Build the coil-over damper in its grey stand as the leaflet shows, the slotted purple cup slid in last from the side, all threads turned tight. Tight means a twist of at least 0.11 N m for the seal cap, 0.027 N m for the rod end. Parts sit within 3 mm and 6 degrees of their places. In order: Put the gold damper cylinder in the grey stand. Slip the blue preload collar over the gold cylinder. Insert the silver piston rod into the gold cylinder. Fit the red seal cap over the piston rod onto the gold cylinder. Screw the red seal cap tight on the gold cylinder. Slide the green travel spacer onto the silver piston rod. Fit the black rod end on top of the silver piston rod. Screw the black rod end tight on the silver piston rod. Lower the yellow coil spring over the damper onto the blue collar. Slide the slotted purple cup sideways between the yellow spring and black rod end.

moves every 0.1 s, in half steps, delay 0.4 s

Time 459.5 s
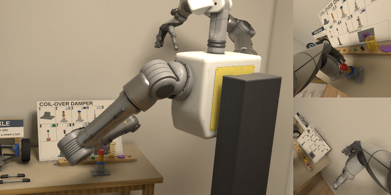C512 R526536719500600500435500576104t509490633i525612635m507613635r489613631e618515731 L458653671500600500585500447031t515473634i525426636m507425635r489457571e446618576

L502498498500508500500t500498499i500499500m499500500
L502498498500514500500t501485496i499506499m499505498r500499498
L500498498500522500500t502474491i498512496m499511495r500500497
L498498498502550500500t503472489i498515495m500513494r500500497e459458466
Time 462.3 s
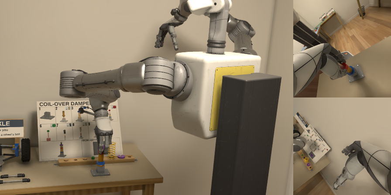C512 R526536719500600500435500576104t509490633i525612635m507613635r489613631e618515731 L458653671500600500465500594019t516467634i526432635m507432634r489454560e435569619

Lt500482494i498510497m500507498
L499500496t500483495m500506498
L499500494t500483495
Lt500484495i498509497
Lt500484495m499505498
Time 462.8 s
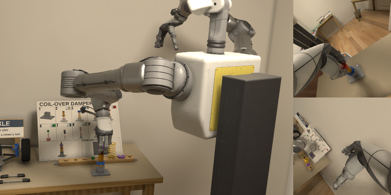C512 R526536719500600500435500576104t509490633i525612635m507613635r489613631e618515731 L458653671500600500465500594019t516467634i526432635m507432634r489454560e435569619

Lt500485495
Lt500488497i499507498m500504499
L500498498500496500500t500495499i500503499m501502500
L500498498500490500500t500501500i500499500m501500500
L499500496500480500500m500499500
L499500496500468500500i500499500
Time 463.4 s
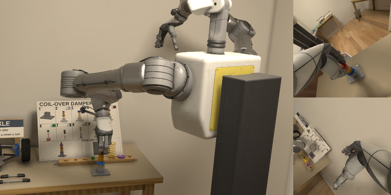C512 R526536719500600500435500576104t509490633i525612635m507613635r489613631e618515731 L458653671500600500465500594019t516467634i525432635m506432634r489454560e435569619

L500500498502440500500t500500499i500499500m500498500e484504474
L502498498502410500500t500502500i500497500m500497500
L499498496502394500500t500503500i500496500m500497500
L499498494502390498500i500498500e460504419
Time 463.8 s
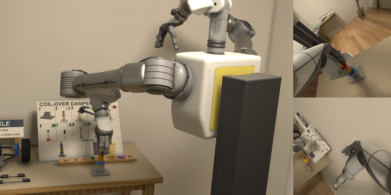C512 R526536719500600500435500576104t509490633i525612635m507613635r489613631e618515731 L458653671500600500455500590023t515470634i526431635m507431635r489454560e434570617

L499498496502388498500t500501500r500501501
L498496498502388500500i500499500m500499500r500502505
L500498498502390500500r500503507e468488408
L500498498502390500500m500499500r500502507
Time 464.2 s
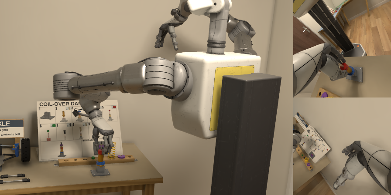C512 R526536719500600500435500576104t509490633i525612635m507613635r489613631e618515731 L458653671499600500410499544028t515472634i526427635m507428635r489454560e427571603

L500498498504400499500t500501500r500500506
L502496498504410499500r500500504
L508498497504416497500m500499500e503556427
L510498497504414497500e524618414
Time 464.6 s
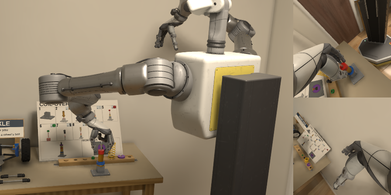C512 R526536719500600500435500576104t509490633i525612635m507613635r489613631e618515731 L458653671498600499406498466030t515472634i526426635m507427635r489457566e420567585

L503500495504406501500e539638424
L500498498505398503500
L500496500504392501500
L500496502502390502500
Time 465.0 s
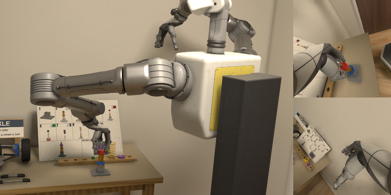C512 R526536719500600500435500576104t509490633i525612635m507613635r489613631e618515731 L458653671500600498447498415031t515473634i526426635m507426635r489457571e421577569

L502498502501388504500
L502498500501388504500
L502498500501392504500e570570577
L504498497501428504500
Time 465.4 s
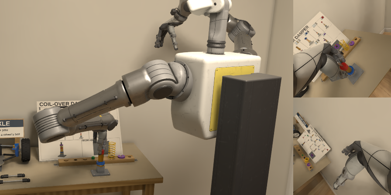C512 R526536719500600500435500576104t509490633i525612635m507613635r489613631e618515731 L458653671501600499519499402031t515473634i526426635m507425635r489457571e432603563

hold
hold
hold
hold
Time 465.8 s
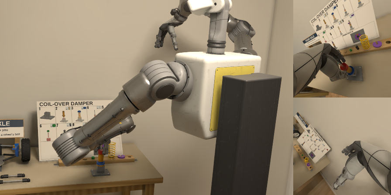C512 R526536719500600500435500576104t509490633i525612635m507613635r489613631e618515731 L458653671501600501582499442031t515473634i526426635m507425635r489457571e446618575

L500498500
hold
L500498500
hold
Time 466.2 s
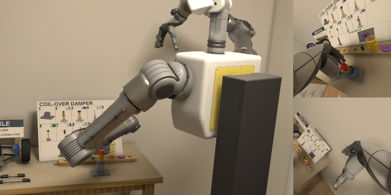C512 R526536719500600500435500576104t509490633i525612635m507613635r489613631e618515731 L458653671500600500585500447031t515473634i526426635m507425635r489457571e446619576

hold
L502498498500502500500m500501500
L504498497500506500500t501496500i500504500m500504500
L502498498500508500500m500504500
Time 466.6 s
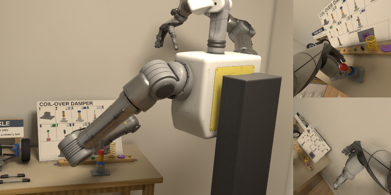C512 R526536719500600500435500576104t509490633i525612635m507613635r489613631e618515731 L458653671500600500585500447031t515473634i526426635m507425635r489457571e446618576

L502498498500510500500i500504500m500504500
L502498498500516500500t500497500i500504500m500504500
L500498498500528500500e473476482
L500498498500560500500t500497499m500502499
L500498498500592498500t501485496i499506498m499507497r500499498
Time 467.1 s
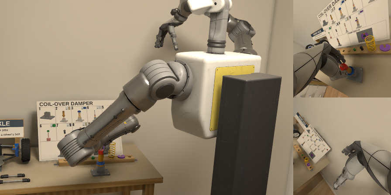C512 R526536719500600500435500576104t509490633i525612635m507613635r489613631e618515731 L458653671500600500582500443025t515470634i526429635m507429635r489457571e445618575

L499498496500608498500t503473491i498511496m499512495r500500497e427404446
L497498496502610498500t503472490i498512496m499512495r500500497
L500498498502612498500t502474491i498512496m500513495r500500497
L500498498502610498500t502477492m500512495r500500497
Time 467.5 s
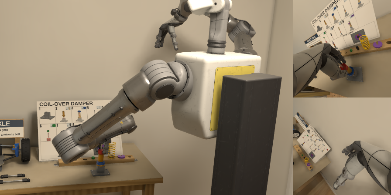C512 R526536719500600500435500576104t509490633i525612635m507613635r489613631e618515731 L459653671499600499559500420022t515469634i526432635m507431635r489457571e436609568

L500498498499598496500t501478493i498510497m500511496r500500497
L498498500499588496500t501480494i498509498m500510497r500499497
L496498501500582498500t501484495i498507498m500508497r500499497
L498498500500582500500t500486496i499506498m500507498r500499497
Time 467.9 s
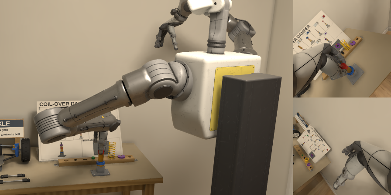C512 R526536719500600500435500576104t509490633i525612635m507613635r489613631e618515731 L459653671498600499483499402018t516467634i526433635m506432635r489456567e423585566

L502500500500586498500t500489497i499505498m500506498
L504500497498594498500t500490497r500499498
L504498497498604498500t500489497
L502498500498610498500t500488497r500498499
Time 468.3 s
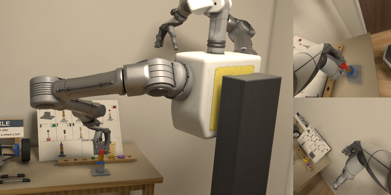C512 R526536719500600500435500576104t509490633i525612635m507613635r489613631e618515731 L458653671499600500427499431019t516467634i526433635m506432635r489455563e419566580

L504498499498612498500t500486496i499507498m500508497e542512607
L504498499498612500500t500485496
L504498499498612502500t500485496
L504500497498612502500t500486496e549500590
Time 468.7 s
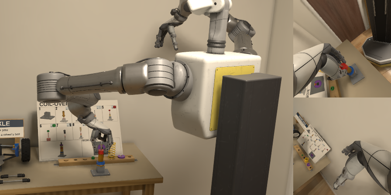C512 R526536719500600500435500576104t509490633i525612635m507613635r489613631e618515731 L458653671499600501400500495019t516468634i526433635m506432635r489454560e423570595

L504500497498610502500t500486496
L502498498498580502500t499486496i499506498m500507497
L502498498498538502500t499487496
Lt499487496
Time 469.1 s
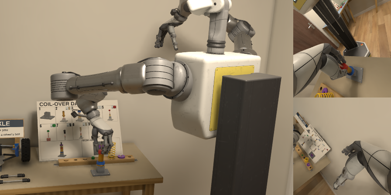C512 R526536719500600500435500576104t509490633i525612635m507613635r489613631e618515731 L458653671501600501427499569019t516468634i526433635m507432635r489453560e432570613

Lt499487496
Lt499486496
Lt499485495
Lt499485495m500508497
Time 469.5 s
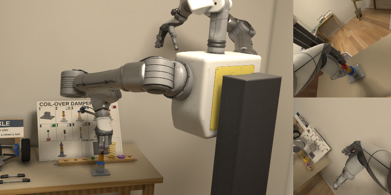C512 R526536719500600500435500576104t509490633i525612635m507613635r489613631e618515731 L459653671500600501466499594019t516468634i526433635m507432635r489453560e435569619

L501500496t499485495
Lt499484495i498507498
Lt499483495i498508498m500509497
L499500496t499483495
Lt499483495
L499500496500498500500t499489497i499505499m500506498
L501500496500494500500t500497499i500501499m500501499
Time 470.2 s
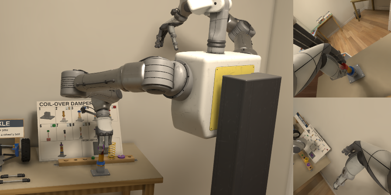C512 R526536719500600500435500576104t509490633i525612635m507613635r489613631e618515731 L459653671500600500466500594019t516468633i526433635m507432635r489453560e435569619

L502500498500486500500t500501500i500499500m500499500
L500500498500476500500
L500500498500462500500i500499500m500499500e492500489
L499498496500430500500t500500499i500499500m500499500
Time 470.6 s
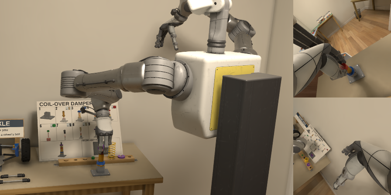C512 R526536719500600500435500576104t509490633i525612635m507613635r489613631e618515731 L458653671500600500465500594019t516468634i526433635m507432635r489453560e435569619

L499498496502404500500t500503500i500496500m500497500
L499498496502392500500m500497500e461502427
L499498496502390498500
L500496498502390498500i500498500m500498500r500501503
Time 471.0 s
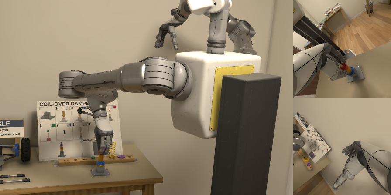C512 R526536719500600500435500576104t509490633i525612635m507613635r489613631e618515731 L459653671499600500444500583023t515470634i526431635m507430635r489453560e434570617

L499498496502390498500r500501505e466496406
L498498498502388500500r500501506
L500498498502392500500r500501506e474474419
L501498496504404499500r500501505
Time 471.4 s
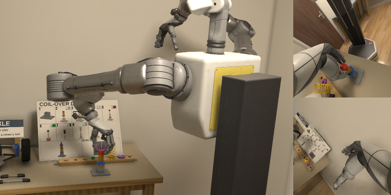C512 R526536719500600500435500576104t509490633i525612635m507613635r489613631e618515731 L459653671499600499400499510029t515473634i526427635m507427635r489453561e424570597

L504498497504414499500r500502504e492514434
L508498497504416499500e510584418
L506498497504410499500e528628415
L501498496504404501500i500499500r500500501
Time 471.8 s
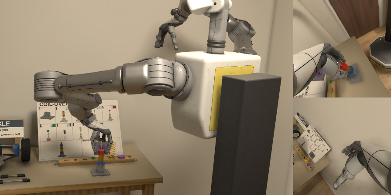C512 R526536719500600500435500576104t509490633i525612635m507613635r489613631e618515731 L458653671499600498422498438031t515473634i526426635m507426635r489455569e419565581

L500498498504396501500
L500498500502390502500
L500498502503388504500
L502498502501388504500
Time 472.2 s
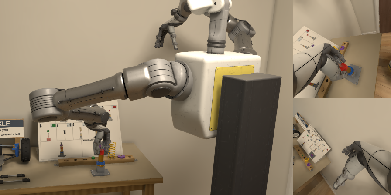C512 R526536719500600500435500576104t509490633i525612635m507613635r489613631e618515731 L458653671500600498475499403031t515473634i526426635m507426635r489457571e423585565

L502498500501388504500e575590568
L502498498501402504500e559560574
L502496498501442504500
hold
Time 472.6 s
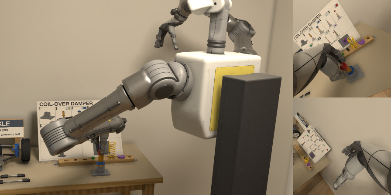C512 R526536719500600500435500576104t509490633i525612635m507613635r489613631e618515731 L458653671501600500552499415031t515473634i526425635m507426635r489456572e437610567

hold
L500498498498504502500t500501500m500501500
L500498500498506500500t500497500i500504500m500504500
L500498500500508500500i500505500m500505500
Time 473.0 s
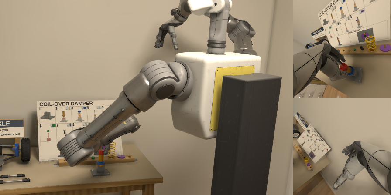C512 R526536719500600500435500576104t509490633i525612635m507613635r489613631e618515731 L458653671500600501585500447031t515473634i526425635m507426635r489456572e445618576

L502498500500510500500m500505500
L502498498500516500500t500497501i500504500
L499498496500528500500m500501500
L499498496500560500500t500496499i499502500m500503499e454450458
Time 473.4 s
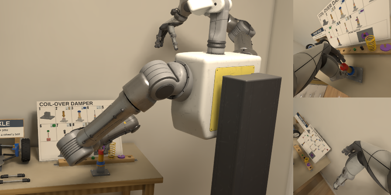C512 R526536719500600500435500576104t509490633i525612635m507613635r489613631e618515731 L458653671500600500583500444026t515471634i526428635m507429635r489456572e445617576

L500500498500592500500t501487496i499506498m499508497r500500497
L500498498502608498500t502479492i498510496m499511495
L499498496502612498500t501480494r500500497e430392466
L500498498502612498500t501480494i498510497m500511496r500500497
